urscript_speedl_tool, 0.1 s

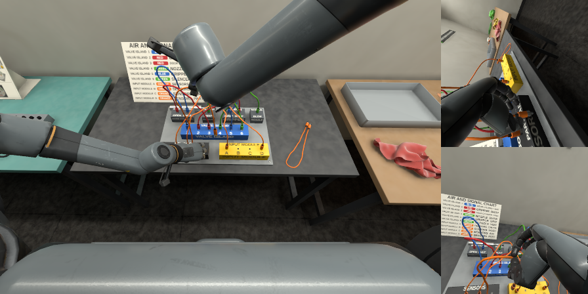R -65 335 416, -31 94 15, 42 -1 91, 0, tips 17 35 108, 24 50 109, 6 45 64, -14 42 56. L -111 623 362, -14 84 53, -98 -4 -19, 24, tips 17 -26 123, 25 -67 125, 6 -68 124, -14 -68 121. Base. Head 0 57. Camera 715, 0 84 54, 100 0 0

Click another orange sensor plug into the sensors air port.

speedl(in_tool([0.000, 0.000, 0.000, 0.00, 0.00, 0.00]), a=5) # right
rq_move(255) # right
set_thumb([0.000, 0.000, 0.000]) # right
set_index([0.000, 0.000, 0.000]) # right
set_middle([0.000, 0.000, 0.000]) # right
set_ring([0.000, 0.000, 0.000]) # right
speedl(in_tool([0.000, 0.000, 0.000, 0.00, 0.00, 0.00]), a=5) # left
rq_move(191) # left
set_thumb([0.000, 0.000, 0.000]) # left
set_index([0.000, 0.000, 0.000]) # left
set_middle([0.000, 0.000, 0.000]) # left
set_ring([0.000, 0.000, 0.000]) # left
set_base([0.000, 0.000, 0.00])
set_head([0.00, 0.00])
